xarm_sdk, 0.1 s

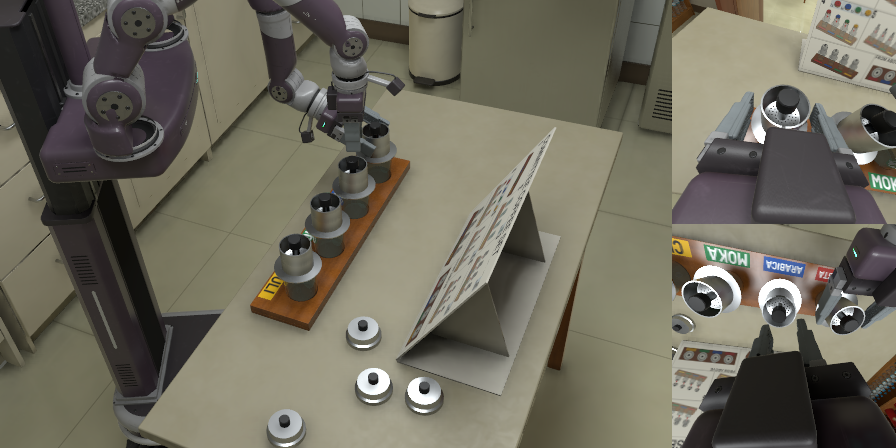R 477 -105 202, 0 -1 -100, 11 99 -1, 36. L 524 1 125, 83 -34 -44, -38 -92 0, 82. Base. Camera 483 -1380 1137, -3 74 -67, 100 -2 -7
right.set_servo_cartesian([477.2, -105.3, 202.4, -179.6, -0.2, 173.6])
right.set_gripper_position(328)
left.set_servo_cartesian([523.5, 1.2, 125.4, 179.9, -64.1, -22.4])
left.set_gripper_position(739)
base.move(0.0, 0.0, 0.0)

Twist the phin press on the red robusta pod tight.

right.set_servo_cartesian([495.9, -62.2, 196.3, -180.1, 0.0, 179.2])
left.set_servo_cartesian([522.8, 2.3, 119.6, 179.9, -64.0, -22.5])
